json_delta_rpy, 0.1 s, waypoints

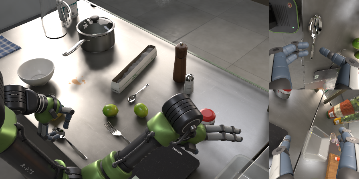R 587 -429 151, 70 -31 -64, 36 -63 69, 126, tips 0 -75 146, 12 74 147, -12 74 147. L 346 4 54, 19 -12 -97, 98 1 19, 26, tips 0 22 129, 12 -21 130, -12 -21 130. Camera -15 -760 916, 51 56 -65, 72 -69 -3

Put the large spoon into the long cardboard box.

{"right": {"position": {"x": -0.2, "y": 0.0, "z": 0.2}, "rotation": {"roll": 0.1, "pitch": 0.7, "yaw": 0.3}, "index": {"index_x": 0.0, "index_y": -0.1, "index_z": 0.0}, "middle": {"middle_x": 0.0, "middle_y": -0.1, "middle_z": 0.0}}, "left": {"position": {"x": 1.2, "y": -0.6, "z": -9.5}, "rotation": {"roll": 2.5, "pitch": 2.6, "yaw": 0.1}, "grip": 0.20, "thumb": {"thumb_x": 0.0, "thumb_y": 0.2, "thumb_z": 0.4}, "index": {"index_x": 0.0, "index_y": 0.4, "index_z": 0.2}, "middle": {"middle_x": 0.0, "middle_y": 0.4, "middle_z": 0.2}}}
